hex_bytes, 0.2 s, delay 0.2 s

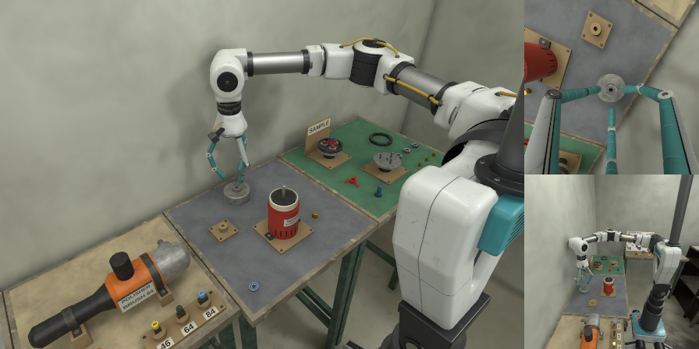R -93 570 741, -2 100 2, -57 -3 82, 48, tips 0 -30 199, 26 15 199, -26 15 200. Camera 662, -2 61 79, 100 2 0

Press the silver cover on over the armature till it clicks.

7F77FF83A800800800B9E800800800800800800800800800
